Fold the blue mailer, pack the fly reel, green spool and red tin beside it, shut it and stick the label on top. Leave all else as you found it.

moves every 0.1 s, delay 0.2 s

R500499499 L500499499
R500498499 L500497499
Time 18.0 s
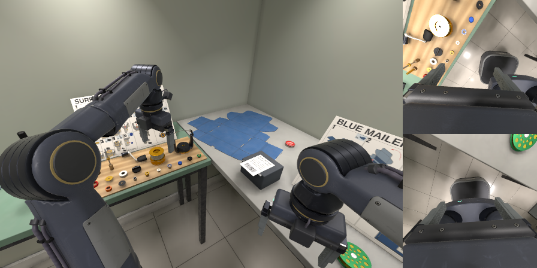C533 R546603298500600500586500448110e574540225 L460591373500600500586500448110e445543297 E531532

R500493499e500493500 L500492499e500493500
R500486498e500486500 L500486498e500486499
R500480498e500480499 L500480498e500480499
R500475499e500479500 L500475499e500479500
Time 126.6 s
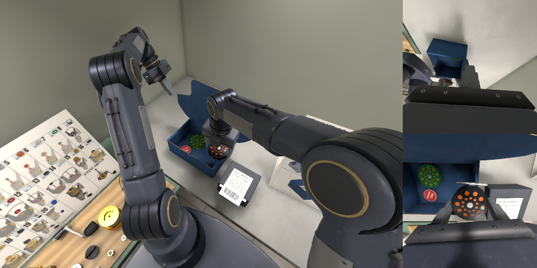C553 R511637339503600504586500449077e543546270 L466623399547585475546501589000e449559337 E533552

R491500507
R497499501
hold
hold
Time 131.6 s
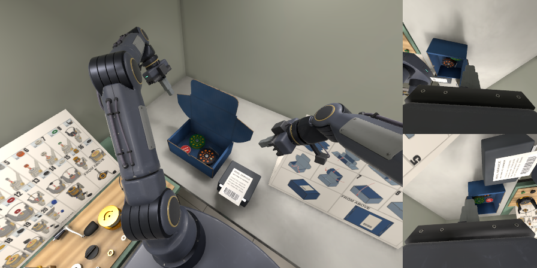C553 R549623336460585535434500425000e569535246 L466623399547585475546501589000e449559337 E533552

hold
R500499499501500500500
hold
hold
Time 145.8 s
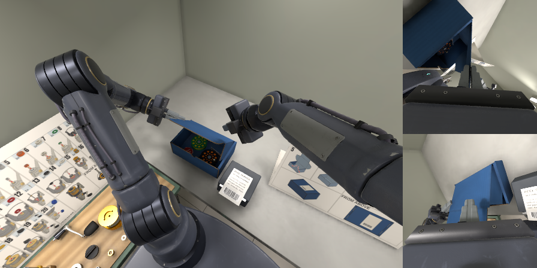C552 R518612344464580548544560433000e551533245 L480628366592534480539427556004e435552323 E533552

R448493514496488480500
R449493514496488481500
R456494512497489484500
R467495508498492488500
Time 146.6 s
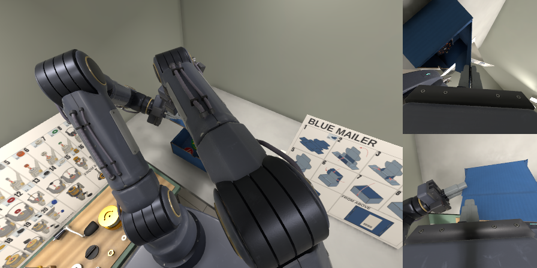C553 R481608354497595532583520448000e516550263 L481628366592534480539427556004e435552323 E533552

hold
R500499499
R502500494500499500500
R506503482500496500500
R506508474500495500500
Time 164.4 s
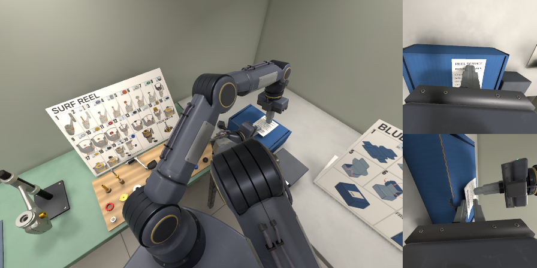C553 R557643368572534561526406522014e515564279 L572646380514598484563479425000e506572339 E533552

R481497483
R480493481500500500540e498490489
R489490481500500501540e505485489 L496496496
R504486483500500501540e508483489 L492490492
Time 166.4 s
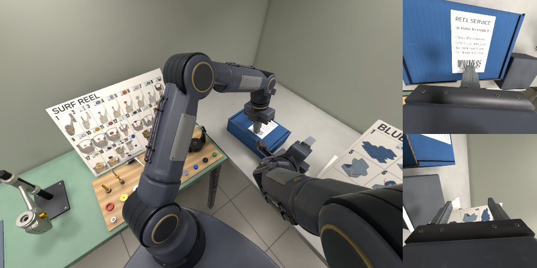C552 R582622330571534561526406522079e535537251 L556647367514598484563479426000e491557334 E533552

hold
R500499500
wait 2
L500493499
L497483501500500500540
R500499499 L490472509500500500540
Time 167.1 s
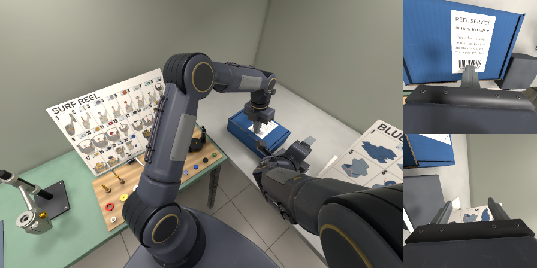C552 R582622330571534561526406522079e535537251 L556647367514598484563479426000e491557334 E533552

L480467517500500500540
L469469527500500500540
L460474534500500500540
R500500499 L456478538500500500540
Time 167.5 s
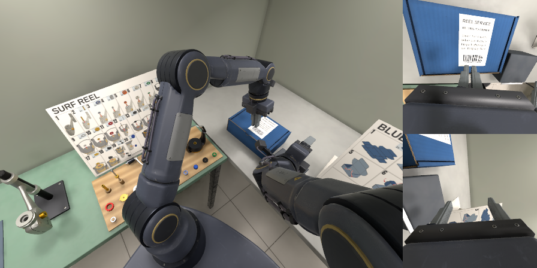C552 R582622330571534561526406522079e535537251 L552637371514598484563479426012e487554333 E533552

L455478539500500500539
L458480536
L461482534
L469486527
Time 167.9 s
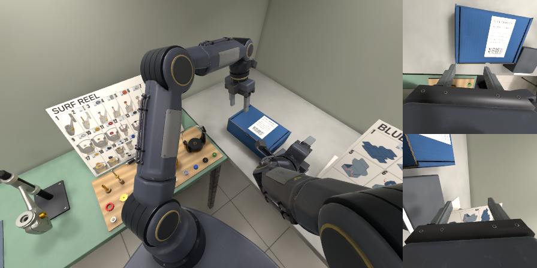C553 R582622330571534561526406522079e535537251 L534627386514598484563479426069e479554335 E533552

L480490517
L490494507
hold
hold
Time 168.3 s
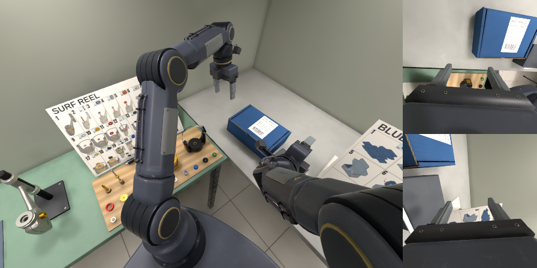C553 R582622330571534561526406522079e535537251 L521621398514598484563479426080e475558339 E533552

hold
hold
hold
L501499499
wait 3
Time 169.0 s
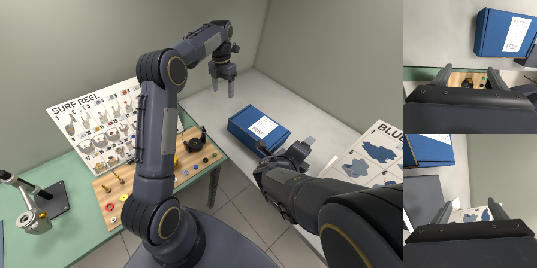C553 R582622330571534561526406522079e535537251 L520621399514598484563479426080e475558339 E533552

hold
hold
hold
hold
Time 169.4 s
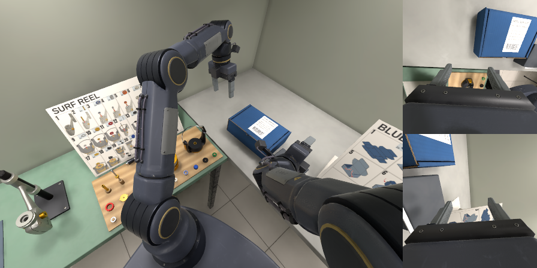C553 R582622330571534561526406522079e535537251 L521621399514598484563479426080e475558339 E533552

hold
hold
hold
hold
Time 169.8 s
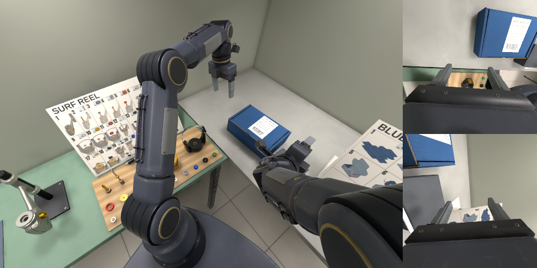C553 R582622330571534561526406522079e535537251 L521621399514598484563479426080e475558339 E533552

done
